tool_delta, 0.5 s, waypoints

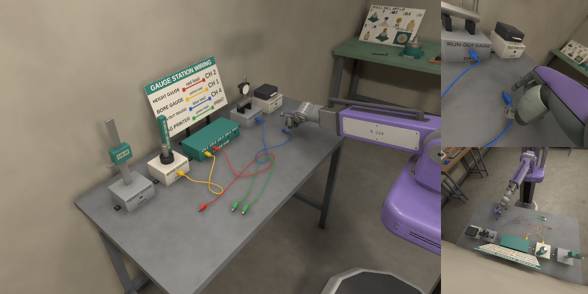R 275 828 1278, -23 96 18, 18 -15 97, 11, tips 15 30 122, 21 80 123, 6 31 92, -8 25 75, -19 28 73. Base. Camera 1720, -4 58 81, 100 6 0

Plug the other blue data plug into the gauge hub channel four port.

R510484497459486559499t500500500i500500500r500500502l503500499 B500500500
